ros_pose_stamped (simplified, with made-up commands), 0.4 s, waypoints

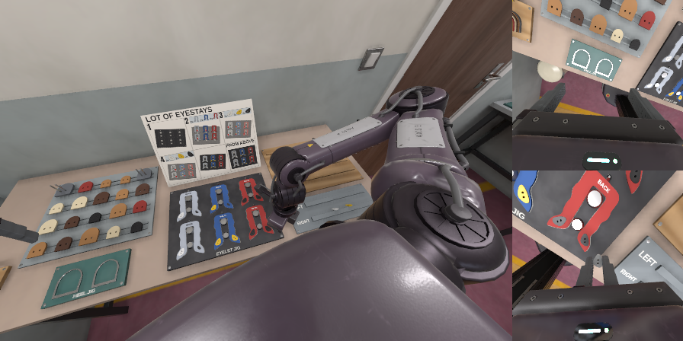R 256 -218 58, 0 0 -100, 46 -89 0, 15. L 446 361 274, 0 0 -100, 0 -100 0, 110. Base. Head -31 53. Camera 118 -39 633, 51 -32 -80, -52 -85 0
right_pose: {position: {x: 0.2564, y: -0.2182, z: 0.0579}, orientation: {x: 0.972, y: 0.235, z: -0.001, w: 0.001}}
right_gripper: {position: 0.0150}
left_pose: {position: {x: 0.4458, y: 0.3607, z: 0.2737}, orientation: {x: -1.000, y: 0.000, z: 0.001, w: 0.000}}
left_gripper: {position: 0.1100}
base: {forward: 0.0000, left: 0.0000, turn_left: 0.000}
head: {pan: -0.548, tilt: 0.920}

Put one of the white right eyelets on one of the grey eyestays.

right_pose: {position: {x: 0.2991, y: -0.0756, z: 0.0579}, orientation: {x: 0.972, y: 0.235, z: 0.000, w: 0.000}}
right_gripper: {position: 0.0071}
left_pose: {position: {x: 0.4457, y: 0.3620, z: 0.2732}, orientation: {x: -1.000, y: 0.000, z: 0.002, w: -0.001}}
base: {forward: 0.0001, left: 0.0001, turn_left: 0.000}
